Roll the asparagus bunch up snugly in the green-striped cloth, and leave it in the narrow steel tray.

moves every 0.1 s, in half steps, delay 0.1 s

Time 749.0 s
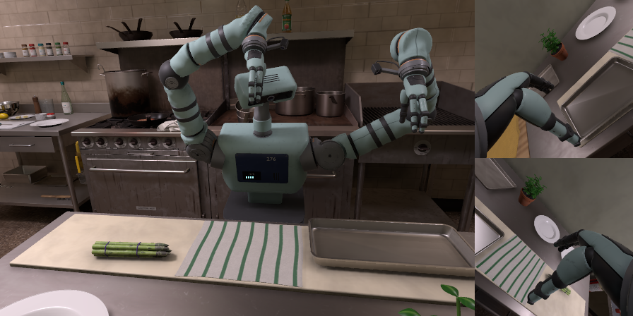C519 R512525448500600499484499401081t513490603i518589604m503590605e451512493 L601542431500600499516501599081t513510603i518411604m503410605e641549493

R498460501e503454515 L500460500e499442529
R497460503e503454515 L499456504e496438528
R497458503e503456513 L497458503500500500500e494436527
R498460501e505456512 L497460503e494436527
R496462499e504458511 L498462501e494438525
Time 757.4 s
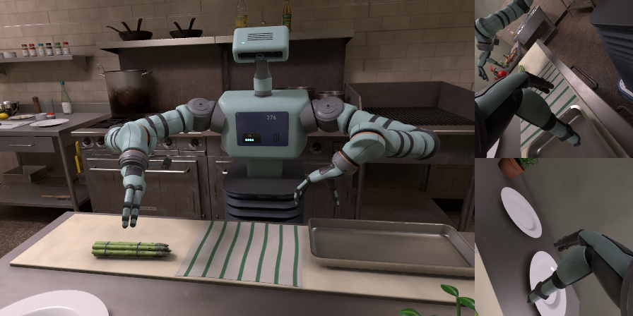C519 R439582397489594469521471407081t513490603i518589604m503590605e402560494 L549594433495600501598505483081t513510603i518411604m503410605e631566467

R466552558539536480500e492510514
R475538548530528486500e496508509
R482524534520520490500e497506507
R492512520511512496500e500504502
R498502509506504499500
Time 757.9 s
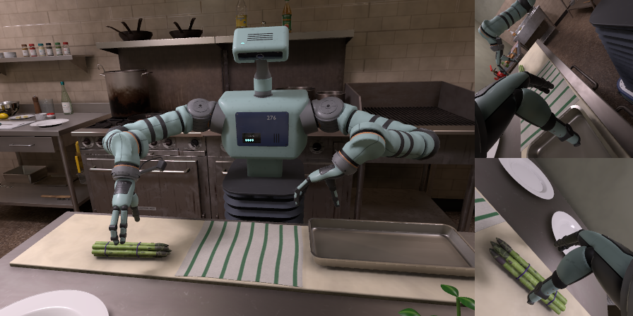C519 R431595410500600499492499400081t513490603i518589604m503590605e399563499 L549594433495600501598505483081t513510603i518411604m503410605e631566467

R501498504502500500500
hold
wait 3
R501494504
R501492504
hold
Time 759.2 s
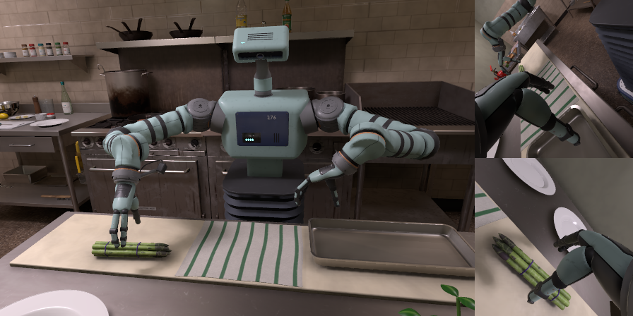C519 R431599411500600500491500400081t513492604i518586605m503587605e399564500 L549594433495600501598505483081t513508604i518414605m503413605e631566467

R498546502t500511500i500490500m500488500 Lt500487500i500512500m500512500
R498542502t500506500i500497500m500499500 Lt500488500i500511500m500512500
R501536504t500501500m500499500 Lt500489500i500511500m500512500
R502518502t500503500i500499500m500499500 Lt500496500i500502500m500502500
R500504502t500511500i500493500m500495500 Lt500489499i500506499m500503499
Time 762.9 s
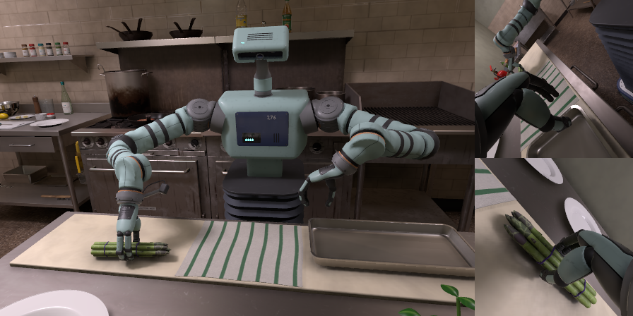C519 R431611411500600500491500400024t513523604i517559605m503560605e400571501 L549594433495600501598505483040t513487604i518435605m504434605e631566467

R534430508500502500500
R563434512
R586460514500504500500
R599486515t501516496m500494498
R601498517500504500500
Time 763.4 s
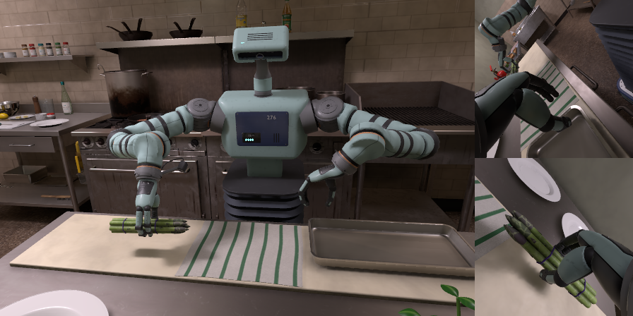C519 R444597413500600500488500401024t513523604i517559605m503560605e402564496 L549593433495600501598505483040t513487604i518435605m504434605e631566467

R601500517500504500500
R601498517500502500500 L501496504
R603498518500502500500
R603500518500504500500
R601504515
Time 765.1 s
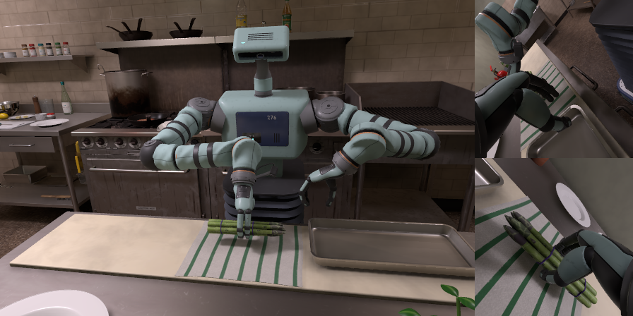C519 R501605420500600500483500401024t513522604i517559605m503560605e435568470 L549593433495600501598505483040t513487604i518435605m504434605e631566467

hold
hold
hold
R499512504
R499526506
R499528506m501493497
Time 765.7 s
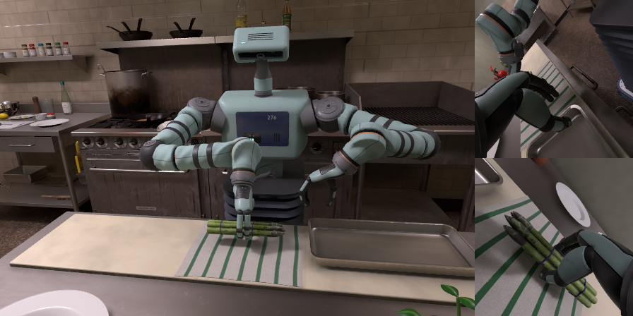C519 R501606420500600500483500401024t513522604i517559605m503560605e435569470 L549593433495600501598505483040t513487604i518435605m504434605e631566467

R499524504t501512497i500491498m500495498
Rt500504499i500497499m500498499
Rt500499500i500501500m500501500
R499492504t500499500i500501500m500502500
R498490502t500499500i500502500m500502500
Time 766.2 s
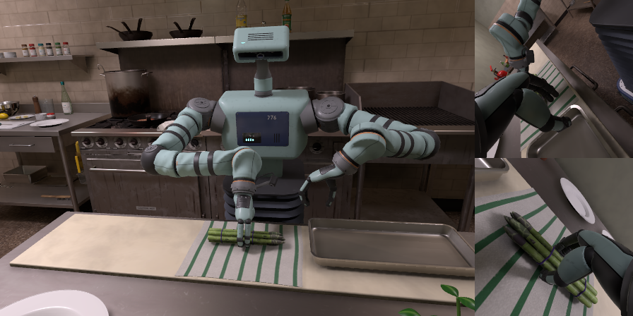C519 R501612421500600500483500401027t513521604i518560605m503560604e435573471 L549593433495600501598505483040t513487604i518435605m504434605e631566467

R498490502t500498500i500502500m500502500
R498492502t500493500i500506500m500506500
R498492502t500485500i500513500m500511500
R498488502t500483500i500515500m500511501
R499466504t500489500i500509500m500507501
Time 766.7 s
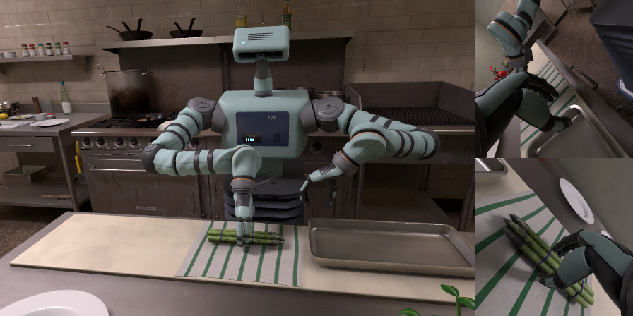C519 R501610421500600500483500401041t512514604i518567605m503567605e435572471 L549593433495600501598505483040t513487604i518435605m504434605e631566467

R497444505500498500500t500504500i500495500m500496500
R492448512500484500500t500507500i500494500m500495500
R484466522500466500500i500494500m500495500
R477482529498454498500t500505500i500495500m500496500
R474494534498446498500t500505500i500496500m500498500
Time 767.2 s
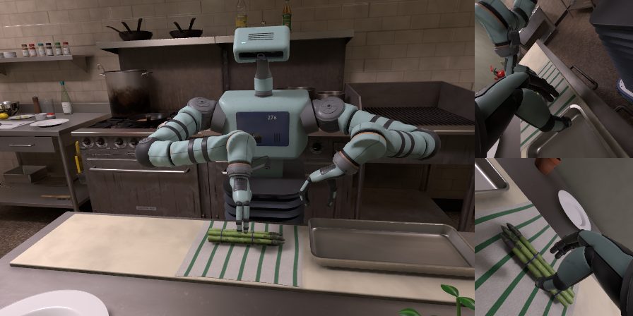C519 R500601422500600500492500400048t512509604i518570605m503569605e430567472 L549594433495600501598505483040t513487604i518435605m504434605e631566467

R472496536500444498500t500501500i500498500m500498500
R472496536500444498500t500503500i500497500m500498500
R474498534500442498500t501510498i500493499m500495499e452520548
R474498534500442498500t501500500i500499500m500499500e460518545
R474498534500442498500t500498500
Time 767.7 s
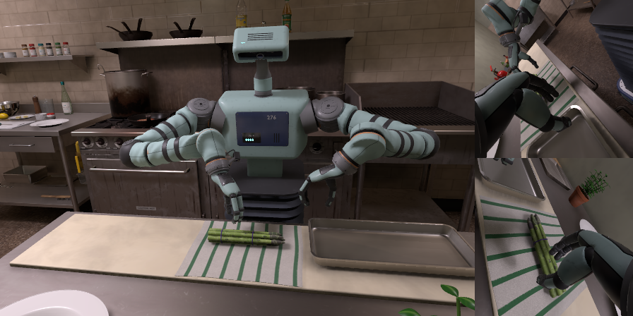C519 R492599432501600498548498412037t513515604i518564605m503565605e414572484 L549593433495600501598505483040t513487604i518435605m504434605e631566467

R474498534500442498500
R474498534500444498500
R474498534500444498500m500501500 L496500503
R476500531500442498500 L475516509
R479506529500444500500 L452534514
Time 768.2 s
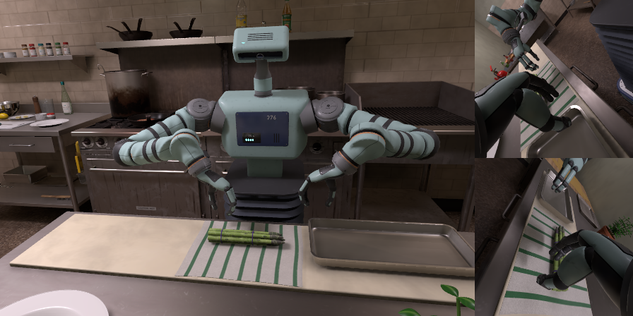C519 R485599440504600498587496451039t513514604i518565605m503565605e405573494 L549594433495600501598505483040t513487604i518435605m504434605e631566467

R482522524500458500500 L436550517
R485538519500474500500e503534516 L428556518
R492542512502488500500 L438548518
R497540507 L458538514
R501534504500500500500 L479532508498500502500
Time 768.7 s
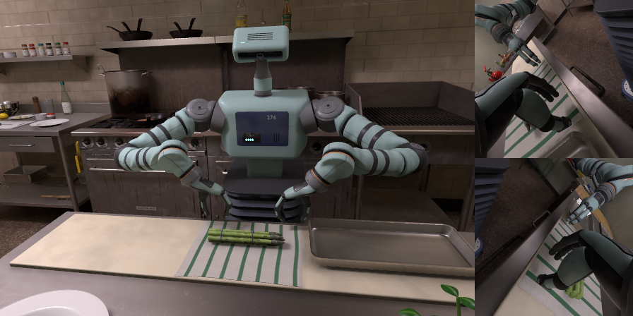C519 R480607445505600499598495483039t513514604i518565605m503566605e405578498 L532607436495600502598505483040t513487604i518435605m504434605e621576461

R502524502 L493524503
R502512502 L498512502
hold
hold
hold
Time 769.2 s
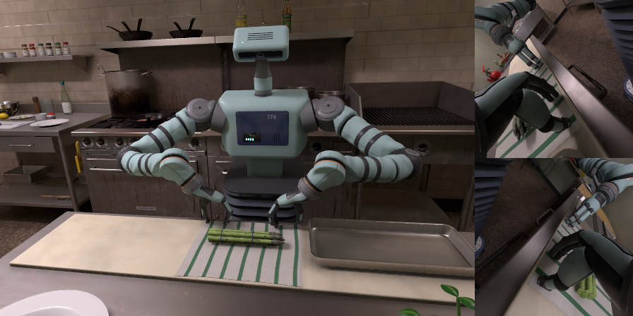C519 R480612446504600499598495483040t511513604i518565605m503566605e405581499 L529612438495600500598505483041t512488604i518435605m504434605e618580461

R504506499t501502500i500499500m500499500 L496506501t501499500i500501500
R508506498t501506500i500496500m500498500 L494504501t501494500i500504500m500502500
R510506498t501512499i500493499m500496499 L492504502t500497500i500502500
R510506498t501513499 L493504503t500495500i500505500m500505500
R508506500t502516498i500492499m500495499 L493504503t500495500i500505500m500505500
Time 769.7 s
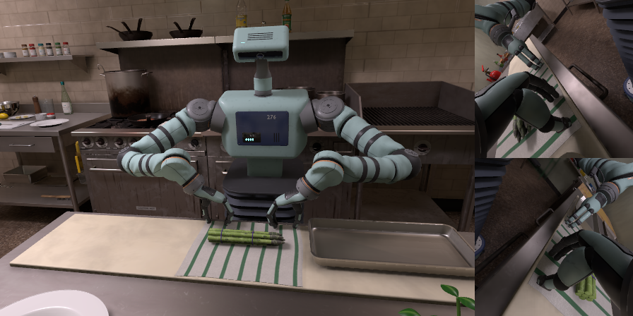C519 R482612446504600499598496483036t512514604i518562605m503564605e406581498 L528612437495600501598505483039t512487604i518437605m504435605e617580461

R508504500t501510499 L493504503t501492500i500505500m500505500
R510504500t502510498i500493499m500495499 L493504503t501488500i500505500m500505500
R510502500t501508498i500494498m500494499 L493504503t501489500i500505500m500505500
Rt501507499i500494499m500494500 L494504503t500490500i500505500m500505500
R504500499t500505499 L496504503t500491500i500505500m500505500
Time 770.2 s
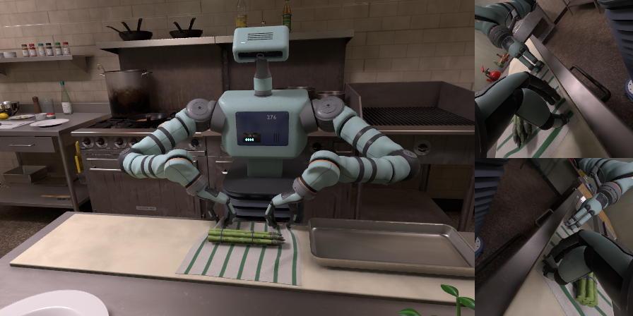C519 R484613445505600499598495483010t514532601i517552603m503557604e407582497 L526612438495600501598505483024t512479604i518444605m504443605e616580460

Rt500504499i500496500m500496500 L496504503t500497500i500505500m500505500
R502500502t500504499i500496500m500496500 L496504503t500498500i500505500m500505500
R502500502t500505499i500496499 L496504503t501497500i500506500m500505500
R502500502i500496499m500497500 Lt501498501i500506500m500505500
Rt501507498i500495499m500497500 L498504502t501497501i500506500m500505500
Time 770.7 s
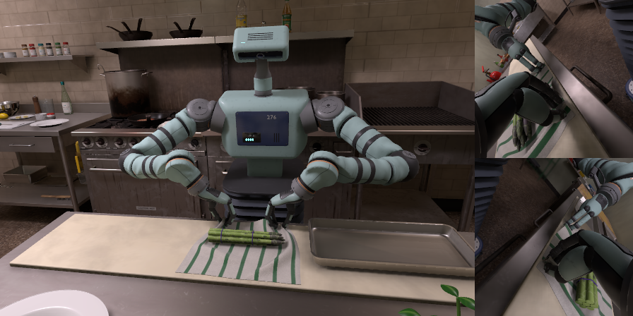C519 R485613445505600499598495483002t513535601i518548603m503551604e408582497 L525612438495600501598505483010t512472604i518451606m504450605e615581460

R504502501 L496504503t500497500i500506499m500505500
Rt501507498i499494499m500497500 Lt500495500i500507499m500505500
R502500500t501508497i499494498 L498504500t500495500i500506498m500505500
R501492496t501509497 L499494496t501500500m500505500
R500482492i500493498m500498499 L498484492m500505500
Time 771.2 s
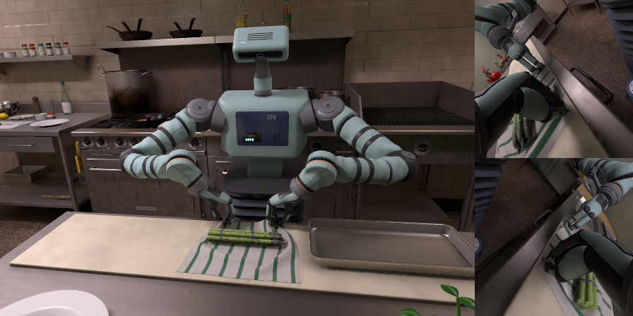C519 R485612445505600499598495483000t513535602i517547604m503547604e408582496 L524612438495600501598505483000t512469605i518458605m504457605e614581459

R498476490t501509497 L498478490t502490497i499505498m500502498
R497472493t501509497i500492497 L500474492t502483495i499506497m500503497
R497472494t501510497m500498500 L501472494t503479493i499509496m500503497
R499476494i499491497 L499476494
R499486496 L499486496i499508496
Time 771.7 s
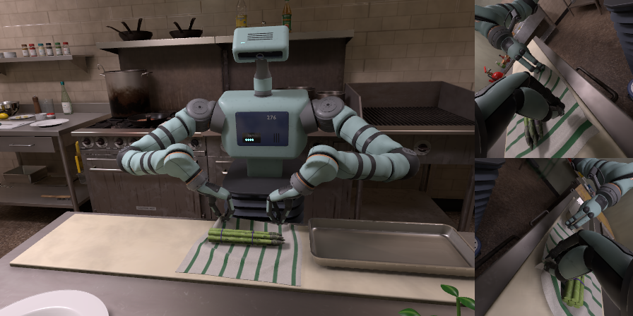C519 R485608442505600499598495483000t513536602i518548605m503546603e408579494 L524607435494600501598506483000t511467604i517463603m504461604e614577457

R500494500t501510496m501497499 Lt505484494i500505498
Ri499490496 Lm501503498
Rt501511496i499489496 Lt504486494
Lt503494498i500501500m500501500
Lt502498499i501498500m500499500
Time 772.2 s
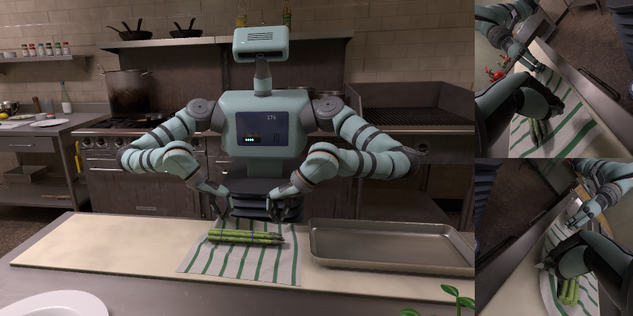C519 R485605441505600499598495483000t513536603i518548605m504546604e408578493 L523605434494600501598506483000t510465604i517462604m504460604e613576457

R502498502m500497499 L502498502
Li501498500
Lm500501500
Rt501512495
hold
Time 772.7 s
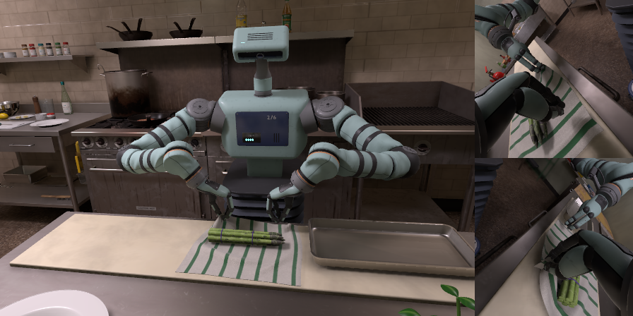C519 R485605441505600499598495483000t513536603i517548605m504545604e408578493 L524605434494600501598506483000t511467604i518462604m504459605e614576457

hold
Lt501497499
hold
hold
hold
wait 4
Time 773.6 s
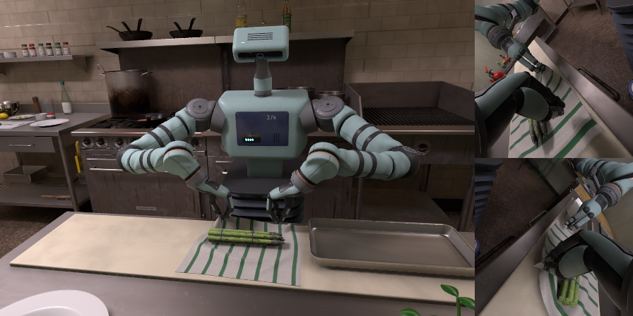C519 R485605441505600499598495483000t513536603i517548605m504545604e408578493 L524605434494600501598506483000t511467604i518462604m503459605e614576457

hold
hold
hold
hold
hold
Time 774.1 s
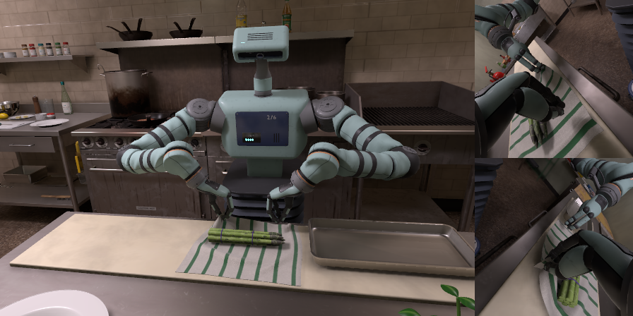C519 R485605441505600499598495483000t513536603i517548605m504545604e408578493 L524605434494600501598506483000t511467604i518462604m503459605e614576457

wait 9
Li501497501
hold
hold
hold
Li500498500
hold
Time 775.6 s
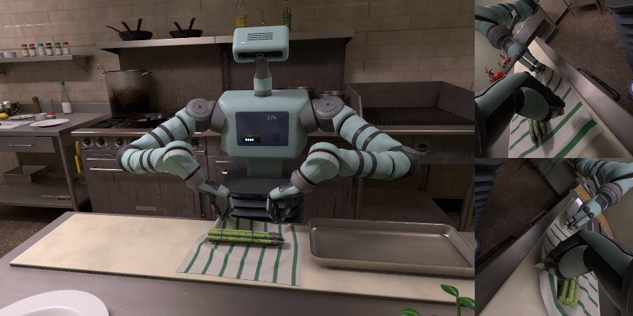C519 R485606441505600499598495483000t513536603i517548605m504545604e408578493 L524605434494600501598506483000t511467604i519461605m503459605e614576457

hold
hold
hold
hold
hold
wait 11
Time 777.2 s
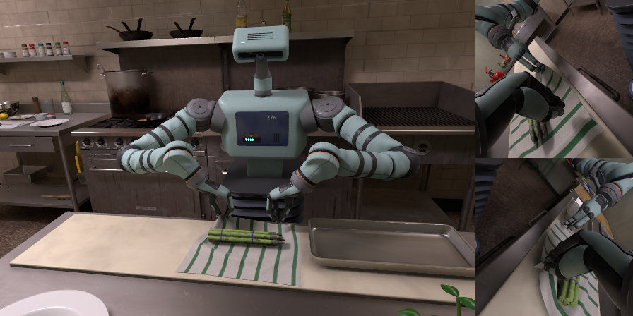C519 R485606441505600499598495483000t513536603i517548605m504545604e408578493 L524605434494600501598506483000t511467604i518461604m503459605e614576457

hold
hold
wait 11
L503500504
L505502505t501503500i501493502m500495501
L507500505t500513501i502482503m500487502
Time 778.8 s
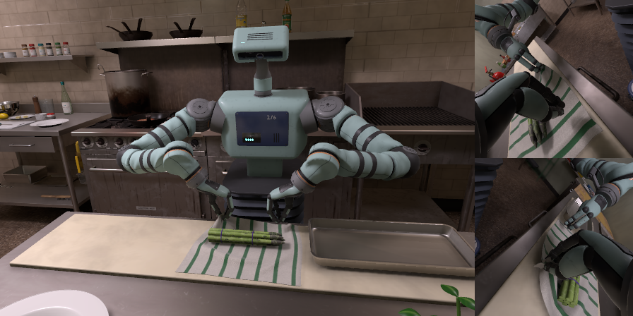C519 R485606441505600499598495483000t513536603i517548605m504545604e408578493 L524606435494600501598506483000t511467604i518461604m503459605e614576457

L509500504t501521500i501473502m500477502
L509502506i501476500m500483499
L509504506i499487498m500487499
L507504505i499493498
L507502505m500496500
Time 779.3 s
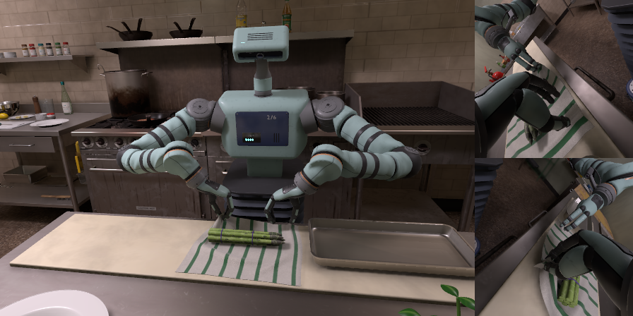C519 R485606441505600499598495483000t513536603i517548605m504545604e408578493 L526607436494600501598506483038t512487604i519436606m503437606e616577459

L507500505t501500500
L505500505
L505500505i499501500
L505502505
L503508504
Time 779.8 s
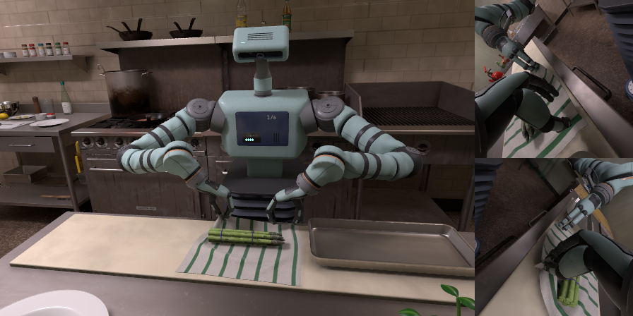C519 R485606441505600499598495483000t513536603i517548605m504545604e408578493 L528608436494600501598506483041t512488604i518434606m503434606e617578460

L500514502
L500518502
L500518502t500497501i500503500m500503500
L496510503t500496500m500502499
R500498502 L494506503t501492499i500505499m500503499
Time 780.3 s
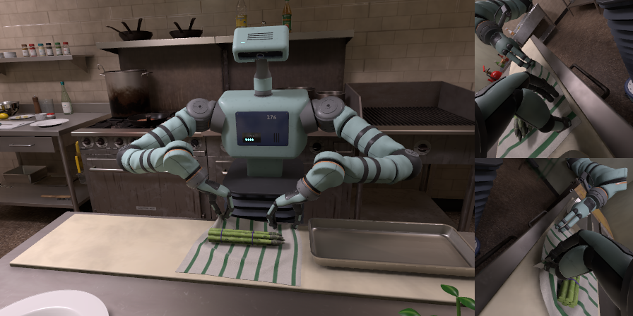C519 R485605441505600499598495483000t513536603i517548605m504545604e408578493 L528612437495600501598505483040t512488604i518436606m503435606e617580461

L493508503t501495500i500504500m500504500
L492506502t501495500i500505500m500504500
L494506503m500504501
L494506503t500494500i500505500m500505500
L493506503t500496500i500504500m500505500
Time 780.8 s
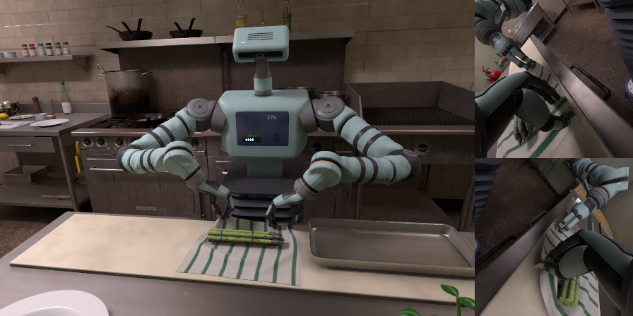C519 R485606441505600499598495483000t513536603i517548605m504545604e409578493 L526612437495600501598505483032t512485604i518441605m503440605e616580460

L493506503t501493501i500505500m500505500
L494506503t501490500i500505500m500505500
Lt501498500i500502500m500501500
Lt501492498i500506498m500504499
L498506502t501496500i500501500m500502500
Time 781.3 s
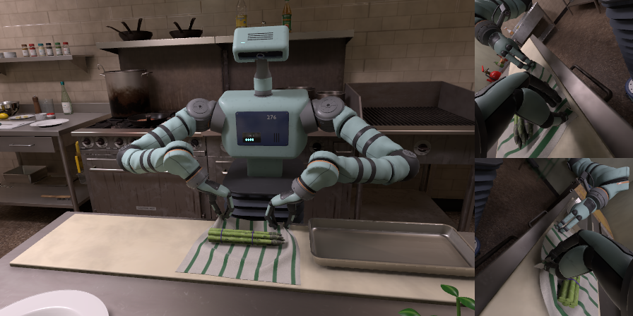C519 R485606441505600499598495483000t513536603i517548605m504545604e408578493 L525612437495600501598505483019t512478604i518448605m503447605e615580459

Lt501497500
Lt500498501
hold
Lt501495499i500505499m500502499
Lt501489497i500509497m500505498
Lt502486496i500511496m500506498
hold
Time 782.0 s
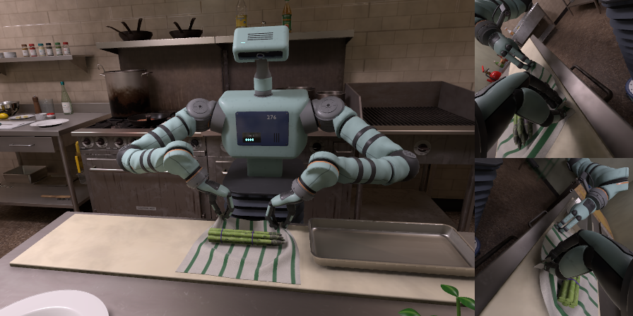C519 R485606441505600499598495483000t513536603i517548605m504545604e408578493 L525612437495600501598505483007t513471603i518453605m503450605e615580460

Li499506498m500503499
L498502502t501492497m500503499
L496502503t501491497i499507498
Li500508497
Lm500502500
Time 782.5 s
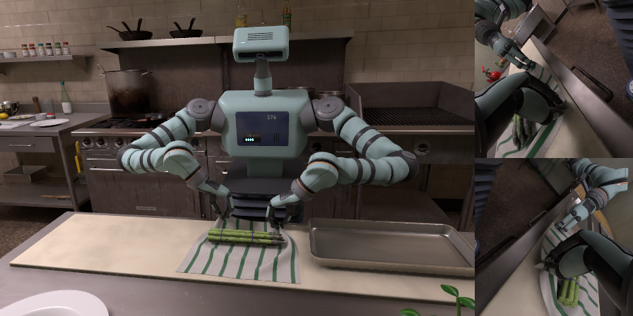C519 R485605441505600499598495483000t513536603i517548605m504545604e408578493 L524612437494600501598506483000t512467602i517455604m503455603e615581460

L498502502t502490497i499508497m500503500
R500498502
L498496500i499509497
L497486494t502489496m501503499
L498478492
L500474492t502488496i499510496
L498474492m500503499
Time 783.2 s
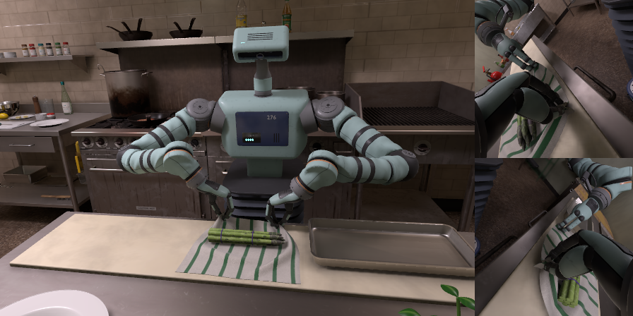C519 R485606441505600499598495483000t513536603i517548605m504545604e408578493 L524611436494600501598506483000t512467603i518456605m504457604e614579458

L498474492
L499480494
Lt502487495i499511496m500504498
hold
hold
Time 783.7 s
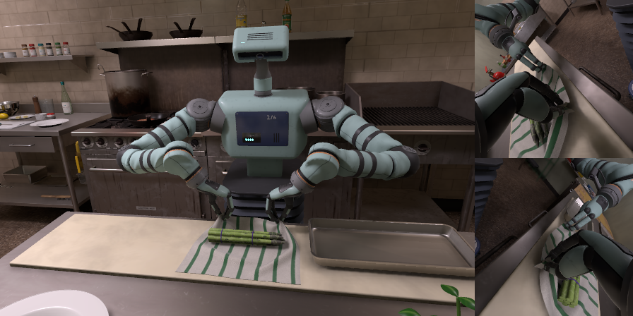C519 R485606441505600499598495483000t513536603i517548605m504545604e408578493 L523605434494600501598506483000t512467603i517456605m504457604e613576457

hold
Lt502486495
hold
Li500511495
Lm500504498
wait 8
R498488490506502499500 L500488490506498499500
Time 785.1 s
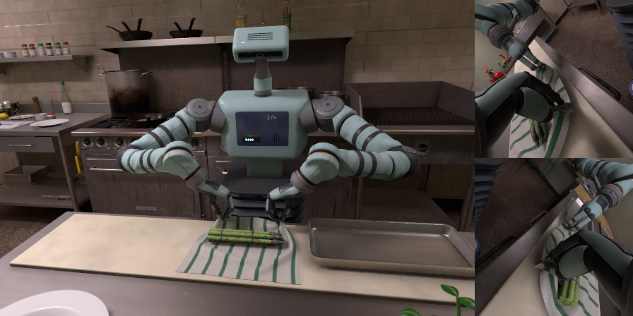C519 R485606441505600499598495483000t513536603i517548605m504545604e408578493 L523605434494600501598506483000t513467604i519456605m503458604e613576457

R494478479514504497500 L498478478513496495500
R492478471518504497500 L495476473517496495500
R492478469518504497500 L494478471520494496500
R492478469518506497500 L494482471518494497500
R493480467516506499500 L496484470515494495500
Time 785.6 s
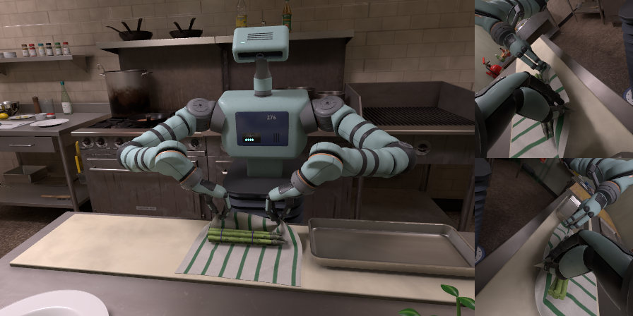C519 R483601434508599513598495478000t513536603i517547605m504545604e411573488 L523601427497599516599505487000t513467604i519456605m503458604e608572453

R493486467514506499500 L496486468513494495500
R493490465514506499500 L493490467513494495500
R491494465512506500500 L491494465511494496500
R491500465512506500500 L493498465511494496500
R493504467512506500500 L494504471511494496500
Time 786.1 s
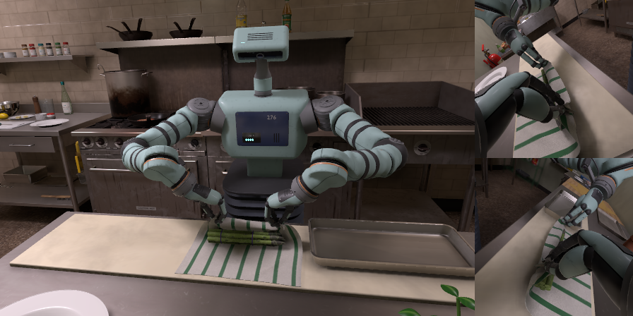C519 R481598426509596526596498473000t513536603i517547605m504545604e418569480 L521599418500596528600502493000t513467604i519456605m503458604e599567449

R494506471510506500500 L495506473507494497500
R495510474506506501500 L495508476506496497500
R496510478504506501500 L494510481506496497500
R497512482504504501500 L496512480504496497500
R497516482504504501500 L497514482504496497500
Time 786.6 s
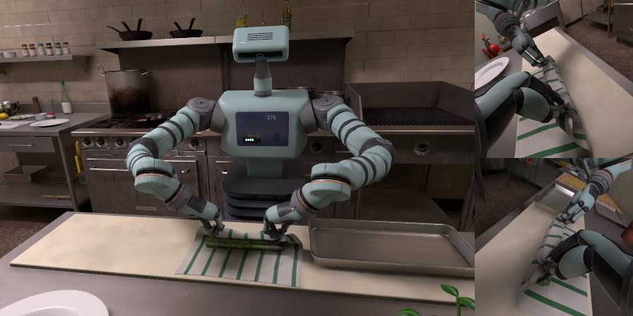C519 R480602416511593535595501467000t513536603i517547605m504545604e426567475 L520602410501593538600499498000t513467604i519456605m503458604e590566446

R497514484504504501500 L497514484504496497500
R495512487504504501500t502511495 L497510486502496498500i498511496
R495514493500502502500t501504498i500495498m500502500 L502510491t501493497i498504498m500497500
R493514497t500491501i500507500m500511501 L505510495498498498500t500506500i499491500m500487502
R491514498496502503500t500481501i500514500m500516501 L507510495496498499500t500515500i500483500m500483501
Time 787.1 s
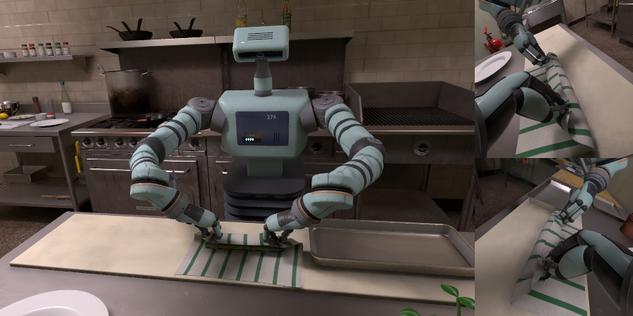C519 R479604413512592538594502465000t513535603i518548605m504546604e431567472 L520604406502592540600498501000t513468604i519456605m503457604e584566445

R491504498t500480501i500516500m500515501 L507502495496498501500t500518501i499481500m500484501
R494496503496502501500t500486501i500511501 L506496499496498501500t500513501m500488500
R496492503496502501500i500504500 L506492501496498501500i499494500
R493482493493506503500 L504482491492494500500
R491470483491512508500 L502470481489488498500m500499500
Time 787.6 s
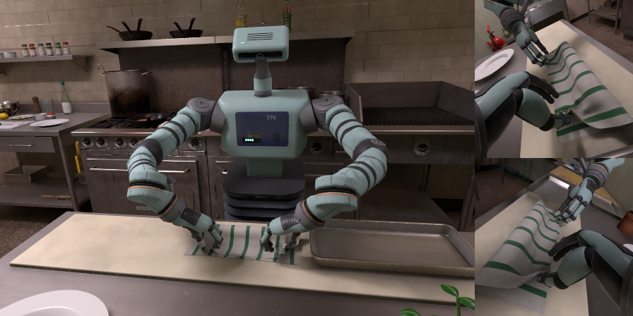C519 R477605411511593534593502463034t513516604i518563605m504562605e430568473 L521605404501593536600498503034t513484605i518437605m503438605e586567446

R489458484487518509500 L504460481485482497500
R488452492483524509500 L508452486481476496500
R491446504480532512500 L516444497477468496500
R495444515478540512500 L524442506473460497500t500503500i500497500m500497500
R510460522481544506500 L532454506476456501500t500508500i500492500m500492500
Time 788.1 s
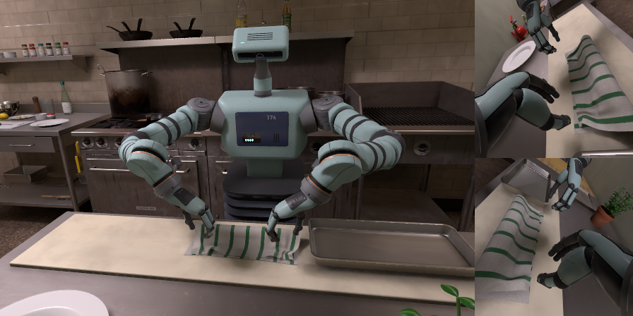C519 R474594408508598517581504441035t513515605i518562605m504563605e421562476 L524593399499598519596496528035t513484605i518437605m503437605e596561446

R527480525485546497500 L539468501480456504500t500512500i500488500m500488500
R544498526488546492500 L544480495483456505500i500490500
R554510526489546488500 L547488493483454507500
R559514529489546486500 L551490492483454509500
R559514531489548486500 L552492494483454507500
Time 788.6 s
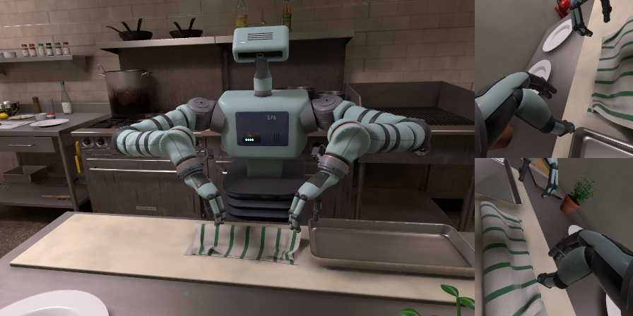C519 R483591413515599500551493414035t513515605i518562605m504563605e411560484 L534587398492600499578507563058t513496605i518425605m503425605e616555453

R559512531489548486500 L550492496483454507500
R559512529489548488500 L550492494483454507500
R559512529489548488500 L549490492483452507500
R558512527489548486500 L547490493483452507500
R552512525489542488500 L544492494483458505500
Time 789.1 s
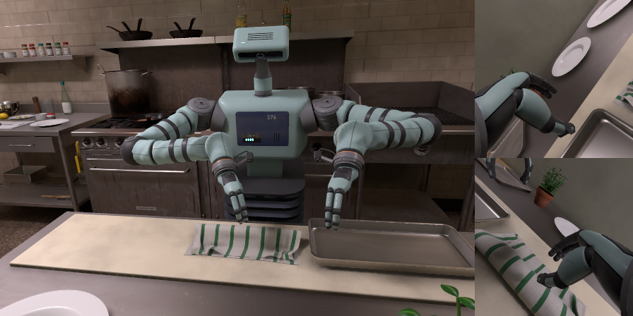C519 R499595421523595481506479402035t513515605i518562605m504563605e418567480 L548585395490597478542524588059t513497605i518425605m503425605e627554461

R541508523492534491500 L538492495487464505500
R523504514495520495500 L520494498493478503500
L504496501496492501500
R498498502500502500500
hold
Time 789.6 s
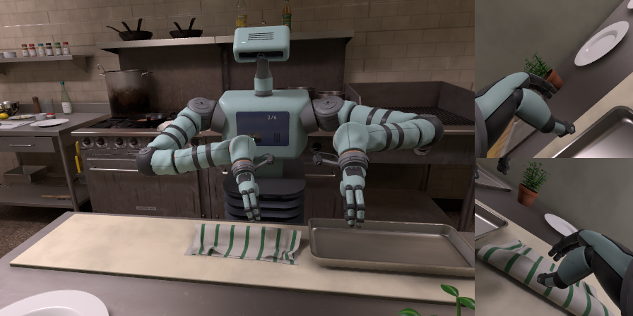C519 R508598425524592469480474406035t513515605i518562605m504563605e429575475 L556584394493594466516535592060t513497605i518425605m503425605e630555464

L498496502
hold
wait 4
Rt504502500i500504500m500501500
Rt524514498i501517500m499511502
Rt541532488i502535494m499532501
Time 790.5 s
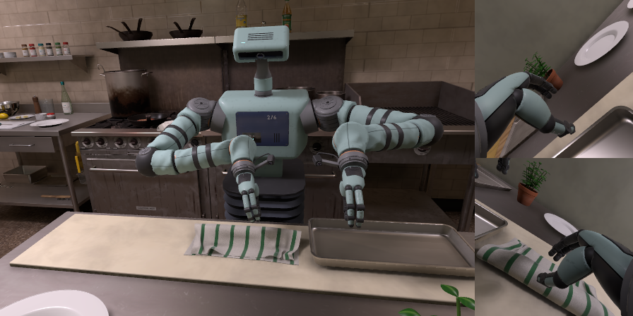C519 R508598425524592470480474406035t515516605i518564605m504563605e430575475 L556584394494594466516535592060t513497605i518425605m503425605e630555464

Rt541548474i504548481m500551492
Rt520556463i504541478m500551482
Rt495548465i503523485m501532484
Rt486529478i501508493m500514490
Rt489511493i500504495m500508492
